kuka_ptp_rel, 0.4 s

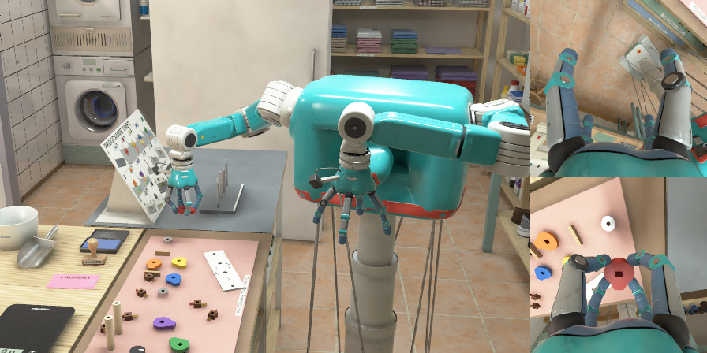R joints -57 37 46 131 -116 94 30, 45 -556 121, 1 0 -100, -69 73 -1, 38, tips 0 -24 123, 25 0 122, 0 27 123, -26 0 123. L joints 93 29 -66 91 -83 97 -8, 418 24 330, 0 0 -100, 0 -100 0, 126, tips 0 73 123, 73 0 123, 0 -73 123, -73 0 123. Torso joints 586. Base. Camera 1638 296 902, -87 -33 -35, -35 94 0

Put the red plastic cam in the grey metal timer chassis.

R: PTP_REL {A1 -5.52, A2 -15.59, A3 14.92, A4 -2.89, A5 2.53, A6 4.73, A7 -29.44}
R: GRIP(23.0)
